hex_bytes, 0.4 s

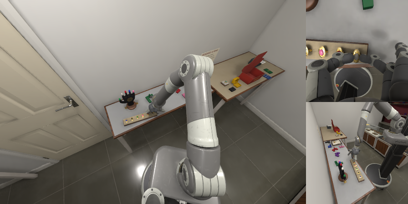R 1 897 530, -15 96 24, 93 5 36, 12, tips 0 -19 159, 30 104 172, 0 16 160, -30 104 172. Camera 951, 0 82 58, 100 0 0

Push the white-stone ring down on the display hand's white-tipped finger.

91174158B7FA9557D4FFF800800800800800800800800800800800800
